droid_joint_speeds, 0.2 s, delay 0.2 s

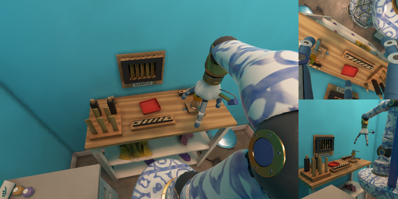R joints 0 -11 -22 118 -4 72 -111, 327 -129 266, 0 0 -100, 0 100 0, 142, tips 0 -82 147, 71 41 147, -71 41 147. Torso joints 525. Base. Camera 16 136 708, 66 -12 -74, -18 -98 0

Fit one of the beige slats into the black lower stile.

[-0.03, -0.02, 0.11, 0.04, 0.01, -0.02, 0.31, 0.00, 0.000, 0.010, 0.000, -0.010, -0.005, 0.000, 0.010, -0.005, 0.000, 0.000, 0.000, 0.000, 0.00]
